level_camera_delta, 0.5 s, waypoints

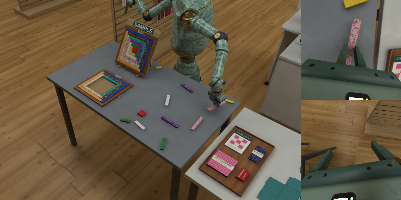R -204 1158 2556, -34 93 16, 36 -3 93, 110. L 434 1256 1351, 20 97 14, 55 0 -83, 20. Base. Camera 1313, 0 67 74, 100 0 0

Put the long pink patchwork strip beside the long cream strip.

R500500500500500500500 L391457530497565511491 B500500500
